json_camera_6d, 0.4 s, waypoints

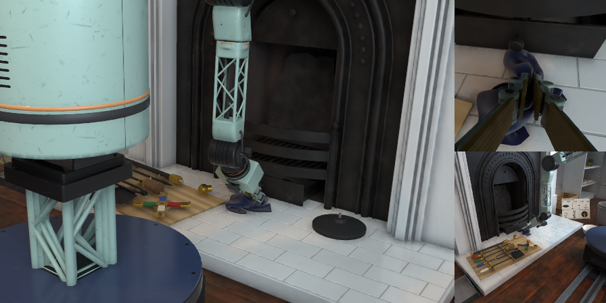R 98 160 1886, 29 47 83, 84 30 -46, 9. Base. Camera 794, 3 -95 -30
{"arm": {"position": [0.098, 0.160, 1.886], "rotation": [0.463, -0.833, 0.302, 0.836, 0.297, -0.461], "gripper": 0.009}, "base": [0.000, 0.000, 0.000]}

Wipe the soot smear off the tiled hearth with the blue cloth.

{"arm": {"position": [0.028, 0.158, 1.916], "rotation": [0.463, -0.826, 0.321, 0.838, 0.291, -0.461], "gripper": 0.006}, "base": [0.000, 0.000, 0.000]}
